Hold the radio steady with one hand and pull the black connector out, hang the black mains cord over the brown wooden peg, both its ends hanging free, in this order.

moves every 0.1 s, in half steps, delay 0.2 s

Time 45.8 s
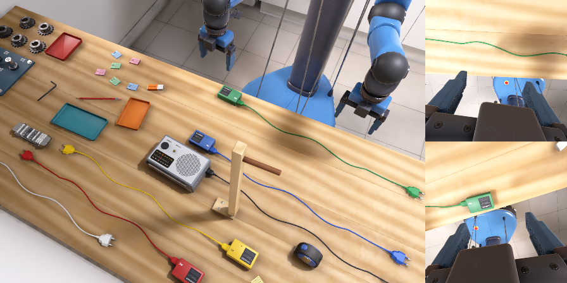C561 R494705440500600500418500558094e528668509 L595706378500600500418500558094e622670449

hold
B501500499
B505501497
B510503493
B515504490
B519505487
B523506485
B526507482
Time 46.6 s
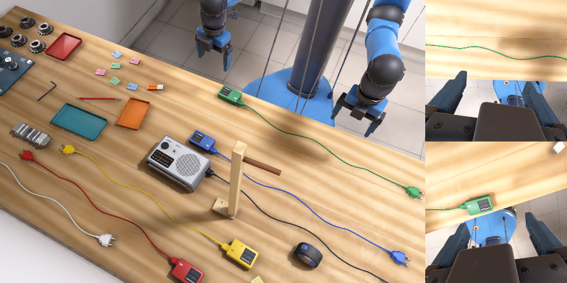C561 R490705438500600500420500560094e526668505 L590705374500600500420500560094e617670443

B529507480
B531508478
B533508477
B534508477
B534508477
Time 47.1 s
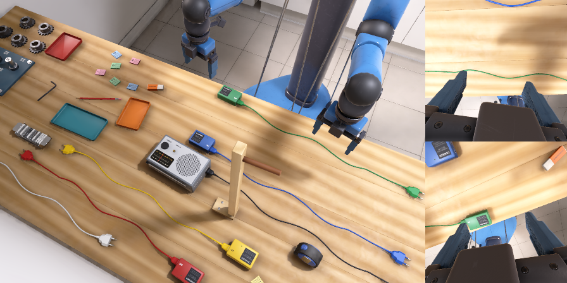C561 R478705431500600500424500565094e518668495 L572706359500600500424500566094e604670426

B533509477
B532508478
B529507480
L501498502 B526507482
B523506484
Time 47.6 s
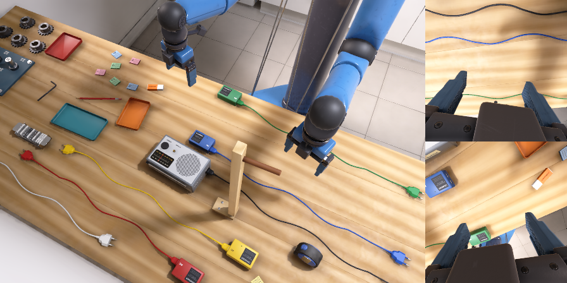C561 R462706424500600500430500572094e508668485 L550706345500600500431500572094e588670409

B520505487
B515504490
B511503492
B506501496
hold
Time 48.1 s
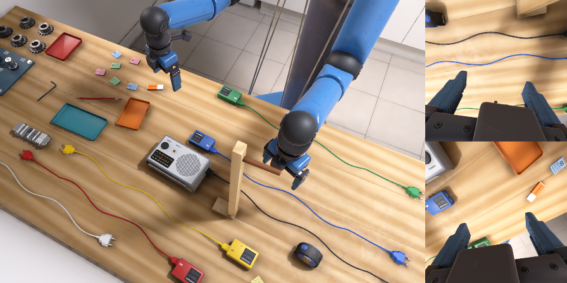C561 R453706421500600500434500575094e503668480 L536706337500600500434500575094e580670401

hold
hold
hold
hold
hold
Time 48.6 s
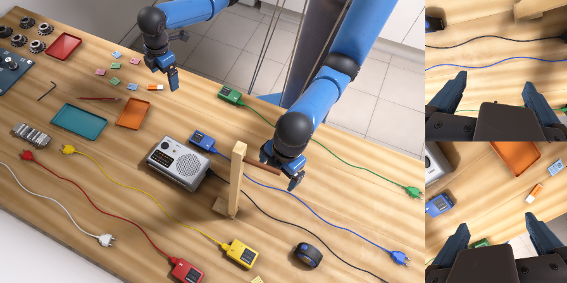C561 R452705421500600500435500576094e502668480 L535705337500600500435500576094e578670400

R500504487497502499460 L496502502500504500460
R500508473494502501460 L493504508500510500460
R503514452489504501460 L485508514500518500460
R504520428484508499500 L478510518500524500460
R505526408479510499500 L473514522498530501473
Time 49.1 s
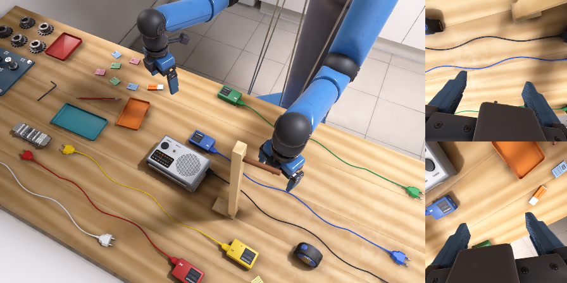C561 R452707417500600497436502576094e501667478 L533706338500600500439500579080e578670400

R510526396475514499460 L469518527498534501500
R518526393473516496460 L468518530500536500500
R522522393472516494460 L471516531500536500500
R526520393471518492463 L472516530500536500500
R530518395472520489500 L472518530498538501500
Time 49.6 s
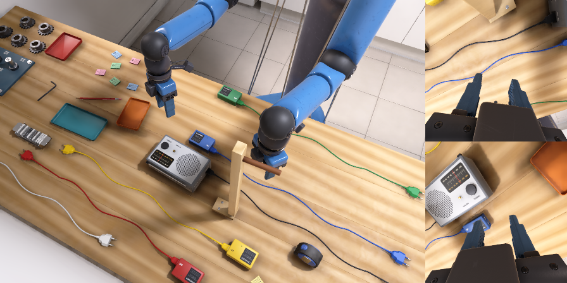C561 R455714390501597476446520581030e500663468 L525711345500600499466501594046e577671404

R531518406474520488500 L471518531498538501500
R527522421477520489500 L469518527500536500500
R521526444483516493500 L463520521500536500500
R516528465488510495500 L454522512501536502500
R507524483 L445526503501536502500
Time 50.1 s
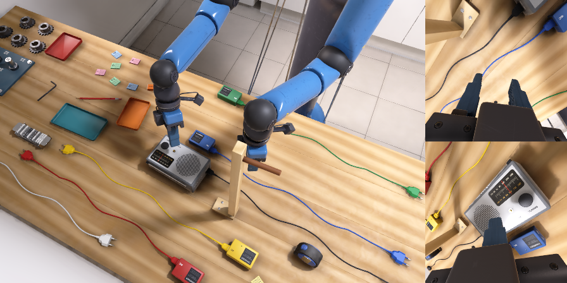C561 R462720364503589455464543583000e499657460 L517716353500600499502501600046e575671407

R502520495 L437526496500536500500
R499510498 L436526492502536499500
L436524494502536499500
L443520498500532500500
L453516501498526501500
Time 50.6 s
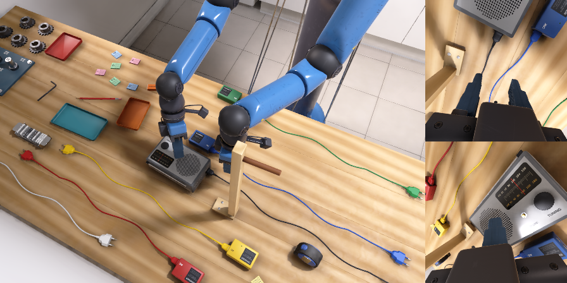C561 R464725361503587452467547582000e499656458 L501724353500600500536500593046e562666401

L470510502499518503500
L481504503501512502500
L491502500
hold
hold
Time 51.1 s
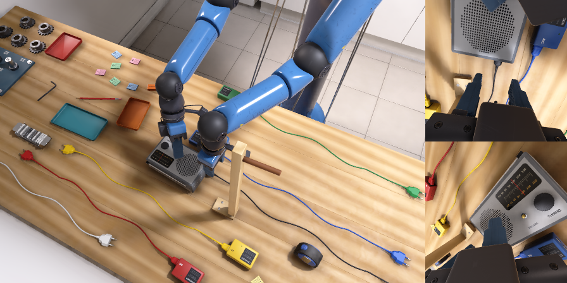C561 R464725361503587452467547582000e499656458 L491727353500600500553500585046e556662399

hold
R503506501
R504518500
R504526500
R503526501
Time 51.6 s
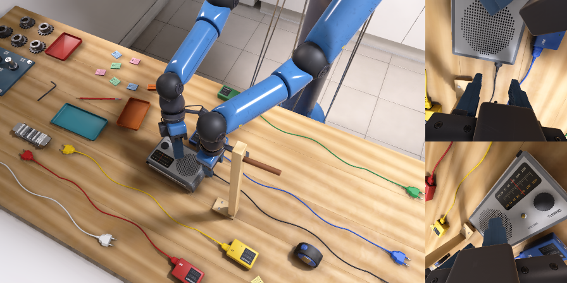C561 R464727361503587452467547582000e499656457 L491727353500600500554500584046e556662398

R502524504
R500518504
R499516507
R499522507
R500528509
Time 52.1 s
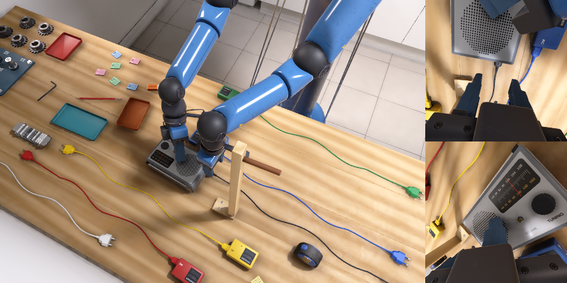C561 R465731361503587450467548581000e498654456 L491727353500600500554500584046e556662398

R501534511
R499536512 L496502497
R500538513
R500540513
hold
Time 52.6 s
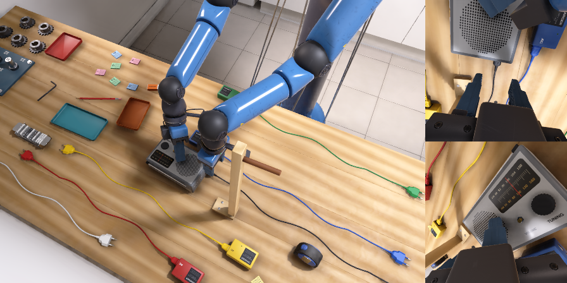C561 R465731361504586449467549581000e498654456 L492727353499600500554500584046e556662398

hold
L494512496500500500494
L492524497
R500542513 L490540498501500497500
L488554499
L488558499
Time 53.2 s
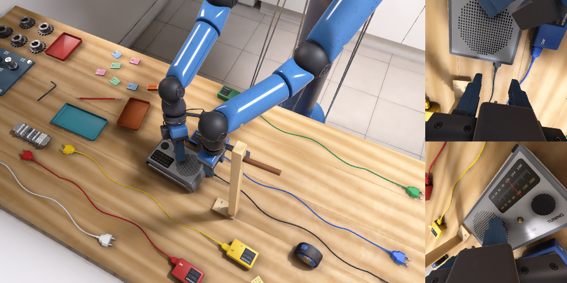C561 R465731361504586449467549581000e498654456 L491730353499600500554500584046e555661398

L488554499
L487544500
L487534502
L489522501
L493516499
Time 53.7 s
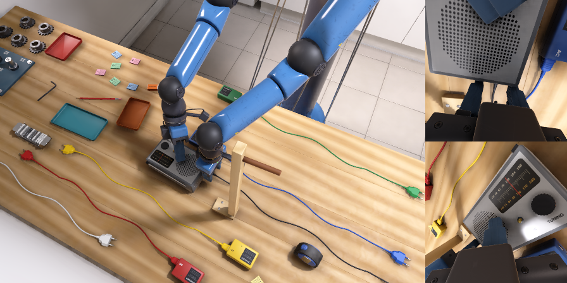C561 R465731361504586449467549581000e498654456 L489743354500600500553500585040e550657395

hold
hold
hold
L494504496500500500460
hold
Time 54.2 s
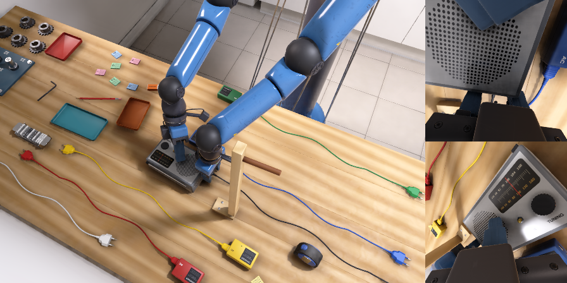C561 R465731361504586449467549581000e498654456 L489746355500600500554500584040e549656395

hold
hold
hold
hold
L496504496
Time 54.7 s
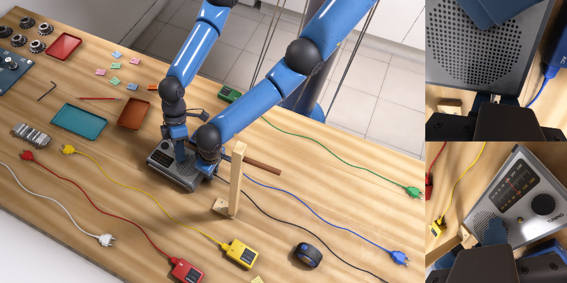C561 R465731361504586449467549581000e498654456 L489746355500600500554500584019e549656395

hold
L499504494
L503504492
L507504487
L514504484
L520504481
L527504478
L529504474
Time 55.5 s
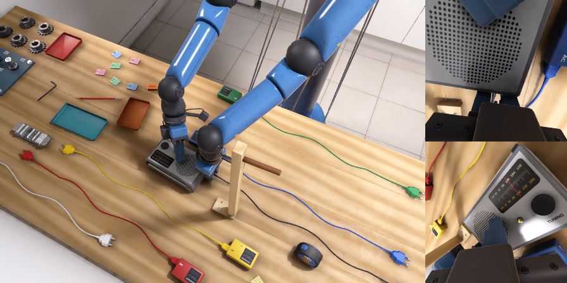C561 R465731361505586448468550580000e498654456 L490746354499600500554500584019e551658395

L520504481
L508504489
hold
hold
hold
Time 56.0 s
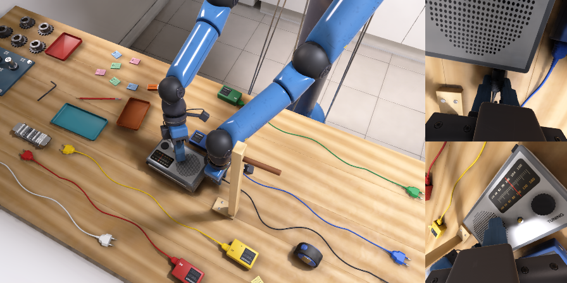C561 R465731361504586449467549581000e498654456 L495745351500600500554500584019e555659395

hold
hold
hold
L496506496
L492508493
L490508494
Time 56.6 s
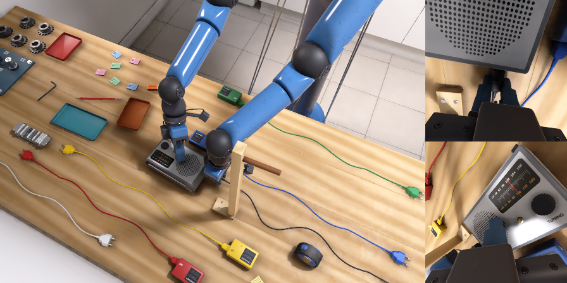C561 R465731361504586449467549581000e498654456 L495745351500600500554500584019e555659395

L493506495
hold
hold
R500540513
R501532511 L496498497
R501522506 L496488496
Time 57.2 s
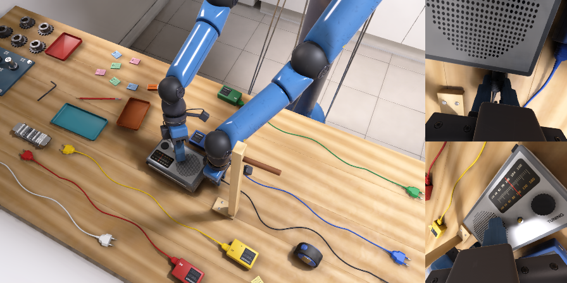C561 R465731361504586449467549581000e498654456 L495746350500600500554500584019e554658394

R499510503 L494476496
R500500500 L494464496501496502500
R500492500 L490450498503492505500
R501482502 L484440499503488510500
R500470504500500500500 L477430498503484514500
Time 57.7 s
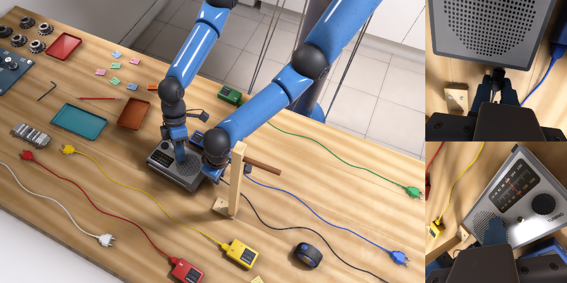C561 R465731361504587451467547582000e498655456 L493741349499600500553500585020e556660396

R501460506 L473424500505480518500
R500452504499500498500 L470422502508476521500
R499450503 L465422502509474522500
R499452503501500497500 L466416504510474524500
R501456502 L469412509510476524500
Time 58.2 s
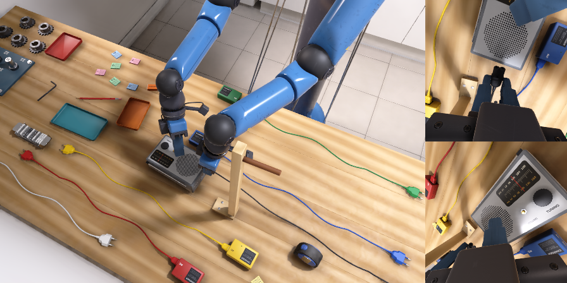C561 R465722362504587451467547582000e500658460 L487721349484599503537503593019e559663397

R501466502499500498500 L475408513511478526500
R501478502 L479404515513478525500
R500490500499502498500 L486400521515480526500
L490398525515482526500
L497398529514484524500
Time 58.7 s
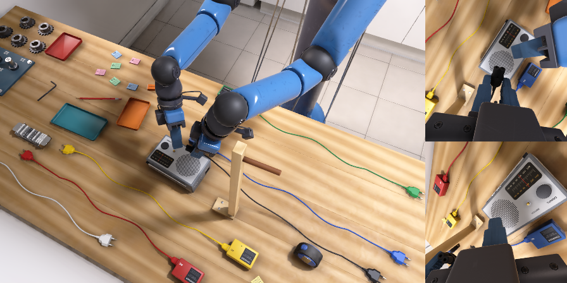C561 R465711362505587451469548582000e500658461 L479692352458591506512499599019e562664398

L501398533516486523500
L508400538516488523500
L516402541515490521500
L522408543514492520500
L526414538515494517500
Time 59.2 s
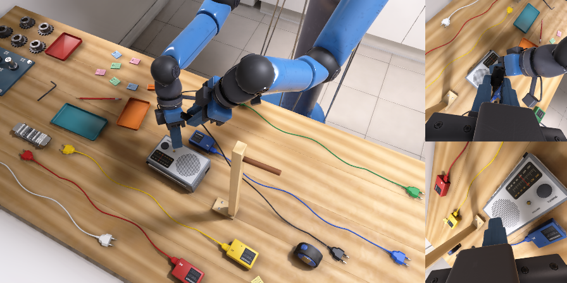C561 R464711362506587451469548582000e500658461 L479666360439579510500487599019e564665398

L530426520514494515500
L531440500514494515500
L533456477515494512500
L537468454516494510500
L540478433515494508500
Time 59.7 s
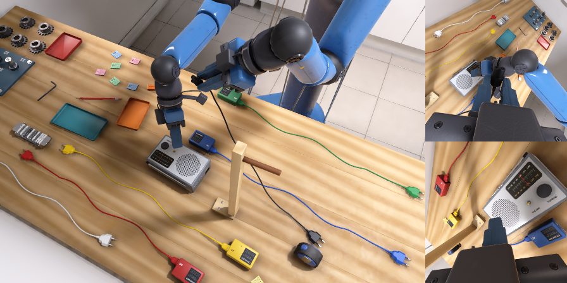C561 R464711362506587451469548582000e500658461 L486644367426566515496473596019e567666396

L544486418514494506500
L549488410514492506500
L552488411515492508500
L554488417513492509500
L554488426512492510500
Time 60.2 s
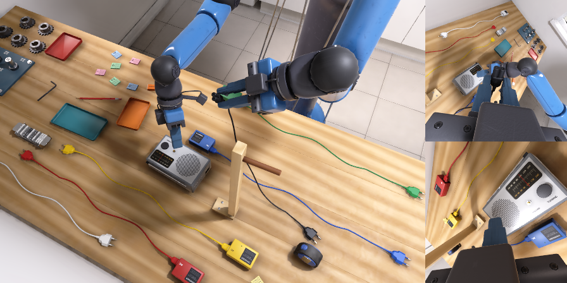C561 R464711362506587451469548582000e500658461 L500638346420556520492457590019e574661382

L548486440509492509500
L539488453507494505500
L529490465504496504500
L520494477504496503500
L510498488
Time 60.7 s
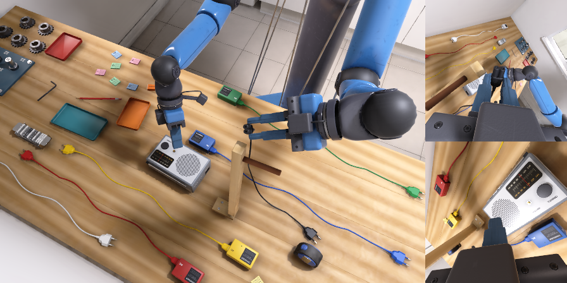C561 R465711362506587451469548582000e500658461 L512635329415549520490448585019e580658375

L504498498
hold
hold
L500500500501500502500
hold
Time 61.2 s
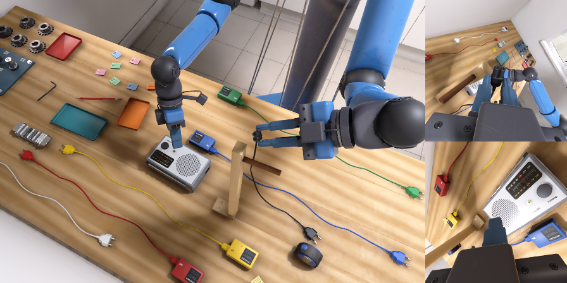C561 R464711362506587451469548582000e500658461 L515634326414547519489447584019e582658374

hold
L500500500
L496500493
L492500484
L486500469498500501500
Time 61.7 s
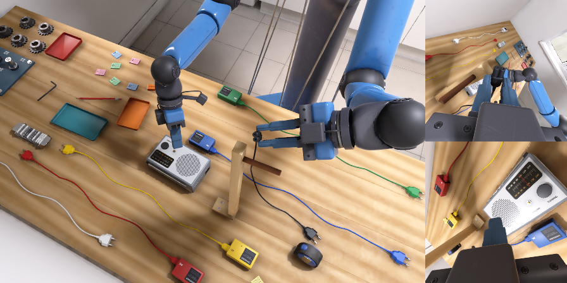C561 R465711362506587451469548582000e500658461 L514634326414546519490446584019e582657373

L479500454
L470500437
L464502424
L463508422502496499500
L466518428506494499500
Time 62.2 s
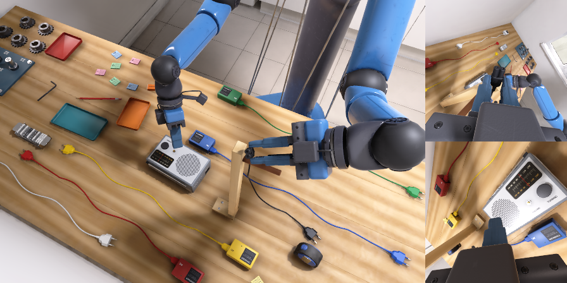C561 R465711362506587451469548582000e500658461 L508634313413546520491447584019e578649364

L472534440510490497500
L482550455513486494500
L493564472518484491500
L499576485524482490500
L503584492527480491500
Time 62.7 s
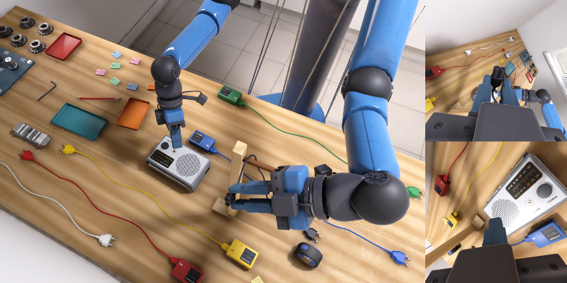C561 R464711362506587451469548582000e500658461 L501642297413547518484441579019e575641359

L504588496526480489500
L507586496526480489500
L506582499524478490500
L509582500524478490500
L510580502525480492500
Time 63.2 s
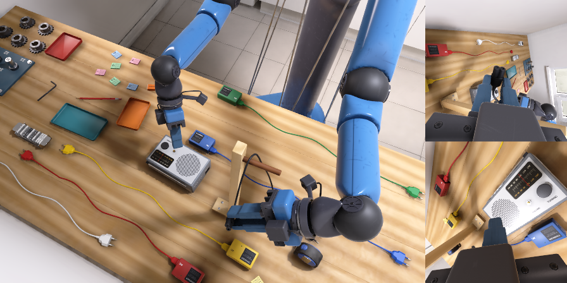C561 R465711362506587451469548582000e500658461 L502665295415551515466426558019e576645361

L512576505524480490500
L512576505522480491500
L513572507521482494500
L514570511521482494500
L514566511521482492500
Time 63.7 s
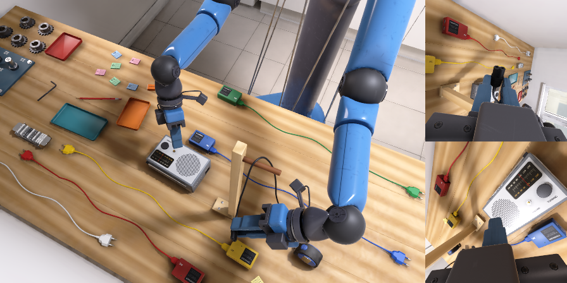C561 R465711362506587451469548582000e500658461 L505689296417555511449419528019e578650365

L514564511519482493500
L516562514519482493500
L517560516519482493500
L517554516517484494500
L518552518515486495500
